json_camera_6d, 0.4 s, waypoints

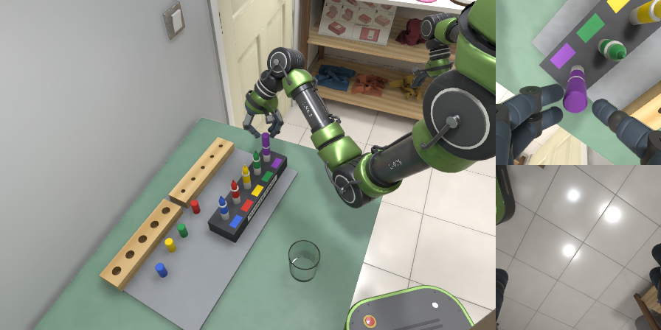R 628 -242 1265, 8 65 76, -20 -73 65, 126, tips 0 -75 146, 12 74 147, -12 74 147. L 48 -97 1073, 10 65 76, -98 19 -4, 26, tips 0 21 145, 12 -22 147, -12 -21 146. Base. Camera 935, -8 -64 -76
{"right": {"position": [0.628, -0.242, 1.265], "rotation": [-0.976, 0.205, -0.076, -0.205, -0.734, 0.647], "gripper": 0.126, "thumb": [0.000, -0.075, 0.146], "index": [0.012, 0.074, 0.147], "middle": [-0.012, 0.074, 0.147]}, "left": {"position": [0.048, -0.097, 1.073], "rotation": [0.171, 0.738, -0.652, -0.981, 0.192, -0.040], "gripper": 0.026, "thumb": [0.000, 0.021, 0.145], "index": [0.012, -0.022, 0.147], "middle": [-0.012, -0.021, 0.146]}, "base": [0.000, 0.000, 0.000]}

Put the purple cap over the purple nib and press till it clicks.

{"right": {"position": [0.628, -0.242, 1.264], "rotation": [-0.976, 0.206, -0.075, -0.205, -0.734, 0.648], "gripper": 0.126, "thumb": [0.000, -0.075, 0.146], "index": [0.012, 0.074, 0.147], "middle": [-0.012, 0.074, 0.147]}, "left": {"position": [0.064, -0.104, 1.068], "rotation": [0.171, 0.742, -0.648, -0.982, 0.182, -0.051], "gripper": 0.014, "thumb": [0.000, 0.015, 0.145], "index": [0.012, -0.015, 0.147], "middle": [-0.012, -0.015, 0.146]}, "base": [0.000, 0.000, 0.000]}
